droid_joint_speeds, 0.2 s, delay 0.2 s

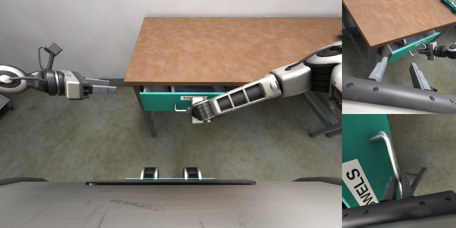R joints 83 27 -128 110 -152 62 23, 441 -113 680, 55 0 -83, -83 0 -55, 12. L joints 72 89 -87 126 -72 27 -19, 410 223 885, 49 -66 -57, -69 -69 20, 53. Torso joints 319. Base. Head 0 58. Camera 108 0 1178, 53 0 -85, 0 -100 0

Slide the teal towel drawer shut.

[0.01, -0.02, 0.02, -0.12, 0.03, -0.07, -0.07, 1.00, 0.00, 0.00, 0.00, 0.00, 0.00, 0.00, 0.00, 0.51, 0.000, 0.000, 0.000, 0.00, 0.00, 0.00]
